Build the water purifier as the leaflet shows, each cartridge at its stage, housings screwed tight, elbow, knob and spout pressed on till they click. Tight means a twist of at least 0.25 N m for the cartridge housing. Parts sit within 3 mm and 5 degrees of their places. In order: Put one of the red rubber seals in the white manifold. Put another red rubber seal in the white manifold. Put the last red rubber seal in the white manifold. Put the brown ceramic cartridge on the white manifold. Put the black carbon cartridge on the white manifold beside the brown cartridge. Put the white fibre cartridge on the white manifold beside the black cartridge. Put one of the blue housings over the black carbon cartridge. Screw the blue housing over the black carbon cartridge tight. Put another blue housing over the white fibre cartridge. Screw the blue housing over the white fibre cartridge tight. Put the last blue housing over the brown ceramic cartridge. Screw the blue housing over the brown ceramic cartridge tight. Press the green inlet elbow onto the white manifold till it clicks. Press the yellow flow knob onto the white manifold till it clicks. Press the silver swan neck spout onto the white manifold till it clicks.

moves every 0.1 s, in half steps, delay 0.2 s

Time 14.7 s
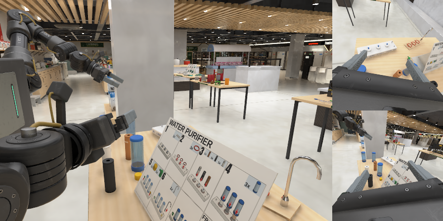C515 R468536359516507599593466488110e437571248 L444533503587550504502504400110e332463506

hold
R500496500 L500496500
R500486500e500486500 L500486500e500486500
R500472500e500472500 L500472500e501472501
R500458500e500458500 L500458500e500458500
R499448499e506450500 L499448499e497450494
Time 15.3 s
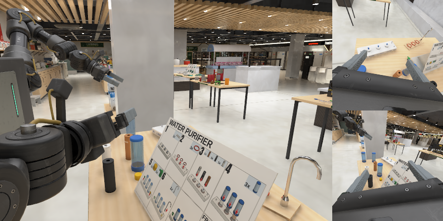C515 R468534359516507599593466488110e437570248 L445531503587550504502504400110e332462505

R499446499e506450500 L500446500e497450494
R500450500e503452500 L500450500e499452496
R500454500e501454501 L500454500e500454500
R500456500e500456500 L500456500e500456500
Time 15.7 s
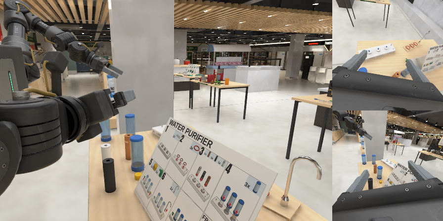C515 R468524359516507599593466488110e438561248 L444521503587550504502504400110e331453505

R500456500e500458500 L500456500e500458500
R500458500e500458500 L500458500e500458500
R500458500e500458500 L500458500e501458501
R500458500e499458499 L500458500e500458503
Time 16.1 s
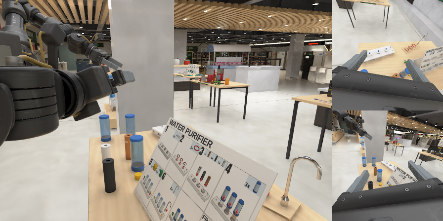C515 R468515359516507599593466488110e438552248 L444512503587550504502504400110e331444504

R500456500e500456500 L500456500e499456501
R500458500e500458500 L500458500e500458500
R500462500e497460500 L500462500e501460501
R500470500e492466500 L500470500e503466509
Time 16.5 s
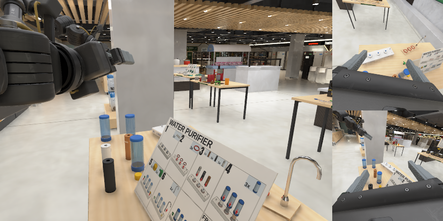C515 R468506359516507599593466488110e438543248 L445503503587550504502504400110e331435504

R500484500e492480500 L500484500e503480511
hold
hold
hold
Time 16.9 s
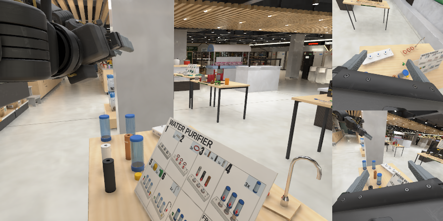C515 R468501359516507599593466488110e437536248 L444498503587550504502504400110e332428506

hold
R507498502493500504500 L506512497500500503500
R515500505484502509500 L513530499500498506493
R534502509471504519500 L527560499497498511500
